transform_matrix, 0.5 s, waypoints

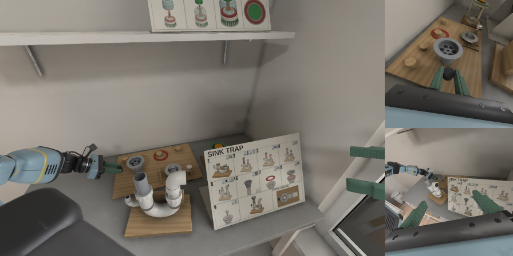R 442 -138 422, 23 89 -40, 96 -27 -4, 110. L 429 596 67, 66 -50 -56, -60 -80 1, 26. Base. Camera 116 40 645, 75 38 -55, 45 -89 0
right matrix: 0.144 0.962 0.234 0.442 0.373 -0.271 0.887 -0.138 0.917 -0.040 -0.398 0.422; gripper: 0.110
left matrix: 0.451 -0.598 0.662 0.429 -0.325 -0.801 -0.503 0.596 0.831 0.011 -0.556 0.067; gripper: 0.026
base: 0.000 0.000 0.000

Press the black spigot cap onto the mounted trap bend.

right matrix: 0.144 0.962 0.234 0.442 0.373 -0.271 0.887 -0.138 0.917 -0.041 -0.398 0.422
left matrix: 0.179 -0.950 0.256 0.325 -0.523 -0.313 -0.793 0.485 0.833 0.008 -0.553 0.174; gripper: 0.000
